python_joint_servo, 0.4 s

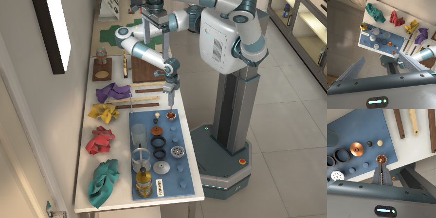R joints 84 18 -102 129 -103 83 -10, 390 -19 129, 0 0 -100, -84 -54 0, 5. L joints 147 16 -127 70 -36 99 -141, 583 144 647, 0 0 -100, 0 -100 0, 128. Torso joints 732. Base. Camera 1216 1159 1377, -41 -62 -67, -83 56 -1
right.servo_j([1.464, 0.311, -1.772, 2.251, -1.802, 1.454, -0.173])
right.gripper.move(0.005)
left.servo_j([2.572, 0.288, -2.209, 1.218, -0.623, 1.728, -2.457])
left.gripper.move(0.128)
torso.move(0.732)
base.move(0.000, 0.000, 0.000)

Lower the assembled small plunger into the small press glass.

right.servo_j([1.366, 0.326, -1.683, 2.247, -1.837, 1.555, 0.869])
right.gripper.move(0.000)
left.servo_j([2.571, 0.288, -2.209, 1.219, -0.623, 1.727, -2.457])
